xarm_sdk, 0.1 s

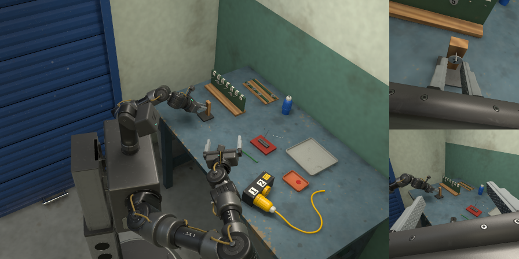R 401 -19 448, 34 94 -7, 90 -30 30, 110. L 473 599 86, 77 29 -57, 35 -94 0, 24. Base. Camera 43 -1031 1531, 17 70 -69, 98 -21 3
right.set_servo_cartesian([400.5, -19.3, 448.3, 103.1, -71.8, 147.8])
right.set_gripper_position(850)
left.set_servo_cartesian([472.8, 599.1, 86.3, 179.8, -55.1, 20.6])
left.set_gripper_position(186)
base.move(0.0, 0.0, 0.0)

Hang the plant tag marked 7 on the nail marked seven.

right.set_servo_cartesian([400.6, -19.2, 448.4, 103.1, -71.8, 147.8])
left.set_servo_cartesian([461.5, 595.3, 92.1, 179.8, -55.2, 20.7])
left.set_gripper_position(156)
